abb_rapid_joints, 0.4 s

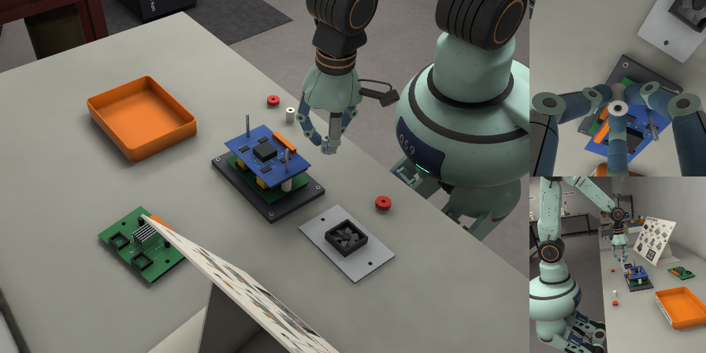R joints -10 0 128 -3 42 5, 323 58 118, 1 0 -100, 99 13 1, 13, tips 0 -14 146, 13 8 146, -12 7 146. Torso joints 212. Base. Camera 751 629 732, -34 -63 -70, -88 48 0
MoveAbsJ [-10.2,-0.2,127.6,-3.1,42.3,4.9], vmax, fine, tool0;
g_MoveTo 13.2;
Set_thumb [0.0,-14.4,145.7];
Set_index [12.8,7.9,146.0];
Set_middle [-12.4,7.1,146.0];
Set_torso [212.0];
Set_base [0.0,0.0,0.0];

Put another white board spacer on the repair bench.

MoveAbsJ [-14.2,2.3,140.2,-5.7,27.6,11.6], vmax, fine, tool0;
g_MoveTo 0.0;
Set_thumb [0.0,-7.2,142.4];
Set_index [3.0,1.9,140.8];
Set_middle [-2.5,1.4,140.8];
